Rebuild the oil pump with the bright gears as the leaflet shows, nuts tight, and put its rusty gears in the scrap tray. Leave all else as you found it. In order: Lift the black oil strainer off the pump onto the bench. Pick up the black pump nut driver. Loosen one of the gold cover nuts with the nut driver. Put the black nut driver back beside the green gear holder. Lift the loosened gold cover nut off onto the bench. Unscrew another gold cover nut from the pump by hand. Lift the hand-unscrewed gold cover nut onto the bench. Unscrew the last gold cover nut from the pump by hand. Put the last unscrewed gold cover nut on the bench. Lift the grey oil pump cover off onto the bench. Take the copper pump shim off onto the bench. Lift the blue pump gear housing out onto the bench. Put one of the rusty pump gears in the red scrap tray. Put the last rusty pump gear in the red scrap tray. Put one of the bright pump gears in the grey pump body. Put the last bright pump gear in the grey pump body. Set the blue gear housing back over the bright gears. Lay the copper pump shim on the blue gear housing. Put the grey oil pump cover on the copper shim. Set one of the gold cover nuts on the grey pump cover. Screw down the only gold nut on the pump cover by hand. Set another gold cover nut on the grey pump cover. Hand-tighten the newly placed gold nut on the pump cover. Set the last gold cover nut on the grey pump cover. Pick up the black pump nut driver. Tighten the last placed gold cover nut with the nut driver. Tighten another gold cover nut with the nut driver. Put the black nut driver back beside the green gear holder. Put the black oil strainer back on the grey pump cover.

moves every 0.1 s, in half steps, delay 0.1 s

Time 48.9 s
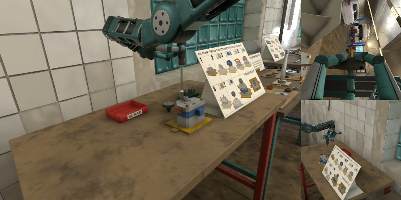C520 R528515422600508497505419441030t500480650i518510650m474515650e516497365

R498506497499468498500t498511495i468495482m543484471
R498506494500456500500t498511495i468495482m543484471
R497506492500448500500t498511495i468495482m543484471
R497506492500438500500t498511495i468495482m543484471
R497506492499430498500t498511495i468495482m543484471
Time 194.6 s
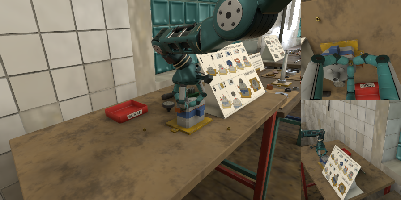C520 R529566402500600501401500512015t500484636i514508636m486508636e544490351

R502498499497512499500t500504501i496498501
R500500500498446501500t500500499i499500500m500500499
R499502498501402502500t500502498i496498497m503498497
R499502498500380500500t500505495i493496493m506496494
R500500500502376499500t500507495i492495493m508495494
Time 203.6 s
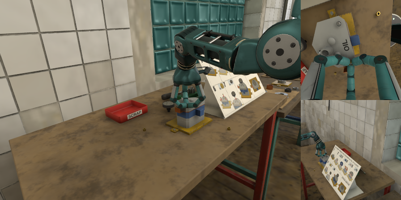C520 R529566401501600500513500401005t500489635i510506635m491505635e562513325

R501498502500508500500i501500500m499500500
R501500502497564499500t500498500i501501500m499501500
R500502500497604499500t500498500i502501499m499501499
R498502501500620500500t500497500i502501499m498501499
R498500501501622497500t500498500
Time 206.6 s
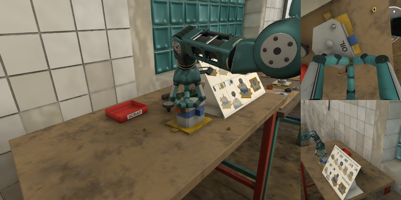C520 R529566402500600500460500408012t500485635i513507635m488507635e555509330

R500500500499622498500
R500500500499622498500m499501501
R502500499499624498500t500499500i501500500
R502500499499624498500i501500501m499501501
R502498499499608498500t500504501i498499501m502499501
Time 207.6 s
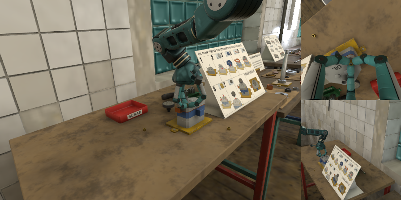C520 R529566402500600500405500532009t500487637i511507636m489506636e544487353

R500500500
R498498501500486500500t500504498i495497498
R498498501501442502500
R498498501501402502500
R500498500500382500500t500505497i495497496
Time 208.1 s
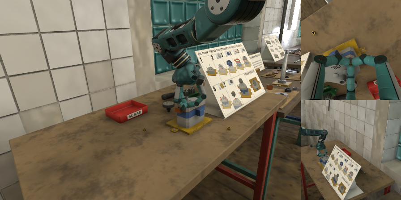C520 R529566402499600500400499507006t500488635i510506635m491505634e546495346

R500500500502378499500t500506497i494496495m506496496
R500500500502376499500t500506496i492495494m507496495
R500500500500378500500
R500500500500378500500
R500500500501380502500
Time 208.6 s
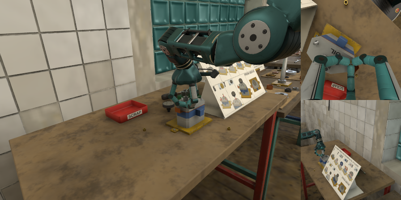C520 R529566401500600499446499416005t500489635i510506635m491505635e556509330

R501500502501382502500
R501500502503392501500t500504497i495497496m505497496
R501500502503432501500t500501499i498499499m502499499
R501500502502482499500t500499500i501500500m499500500
R501500502500544500500t500498500i501501500
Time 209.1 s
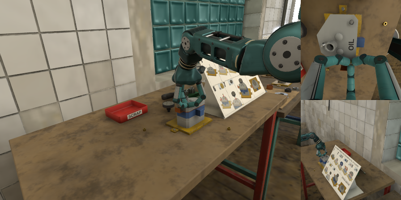C520 R529566401500600500525500403006t500489635i510506635m490506635e562513325

R500500500498590501500t500498500i502501500m499501500
R498502501498616501500t500497500i502501500m498501500
R498500501499622498500i502501500
R500500500501622497500i502501499m498501499
R500500500501624497500
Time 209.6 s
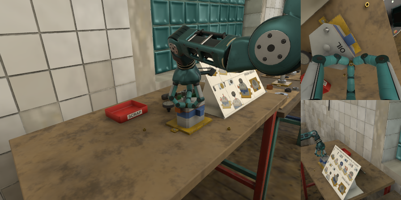C520 R529566402499600500445499416013t500485636i513507636m488507635e554507332

R500500500499624498500t500499500i501500500m499501500
R501498502497624499500i500500501m499501501
R503498501497622499500t500499501m499501502
R503498501498614497500t500502501i499499501m501500501
R503498498498576497500t500505501i496498501m503498501
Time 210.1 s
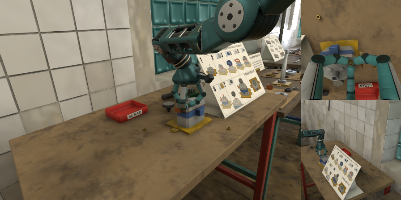C520 R529566402499600500400499509015t500484636i514508636m486508636e544491350

R502498499499524498500m504498500
R501500497498458501500t500500499i499500499m501500499
R497500499499408503500t500501498i497499497m502499498
R499500498500384500500t500504495i494497494m505497495
R500500500502378499500t500507495i491495493m508495494
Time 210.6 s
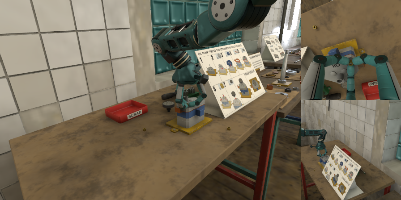C520 R529566402499600499400499491009t500486636i511506635m489506635e547498343

R500498500502378499500
R503498501500378500500t500507496i492495495
R503498501500378500500
R503498501501378502500
R501498502501380502500m507496495
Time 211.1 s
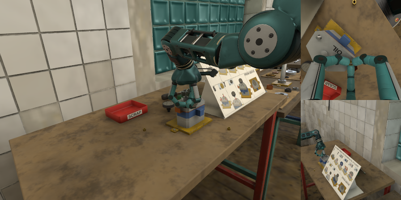C520 R529566401501600499461499408006t500488635i510506635m491505634e557510328

R501498502501388502500t500505497i494496495m506497496
R501498502503424501500t500502499i498499498m502499498
R499498503503472501500t500499500i501500500m500500499
R501500502500532500500m499500500
R500500500498582501500t500498500i501501500m499501500
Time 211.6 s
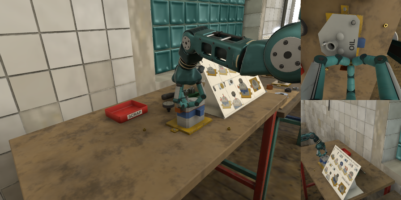C520 R529565402501600501523501403008t500488635i511506636m490506635e562513325

R500502500498612501500t500497500i502501500m499501500
R498502501500622500500
R498500501499622498500m499501499
R500500500499622498500
R500500500499624498500
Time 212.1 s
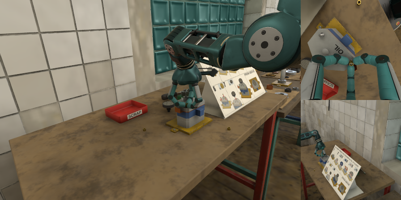C520 R529565402499600500432500427013t500485635i513508636m488507634e552505335

R502500499499624498500
R500498500497624499500t500499500i501500500m499501501
R502498499497620499500t500501501i499500501m499501502
R502498499497584499500t500504501i496498501m502499502
hold
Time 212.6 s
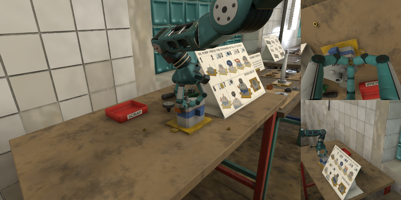C520 R529566402500600500403500523014t500485636i513508636m487508635e544489352

R499500498498472501500m504498501
R499500498500418500500t500501499i497499498m501499499
R499500498500386500500t500504496i494497494m504498496
R499500498500376500500t500506495i491495492m506496494
R500500500502376499500t500507495i491495492m507496494
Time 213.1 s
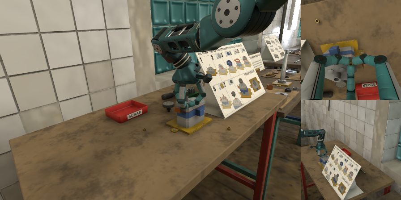C520 R529566402499600499403499474007t500487636i510506636m490506635e548500341

R500498500502378499500t500507496i491495494
R502498499502378499500t500507496m506496496
R501498502501378502500
R501498502501380502500i491495493
R501498502501384502500t500506496i492495494m506497496
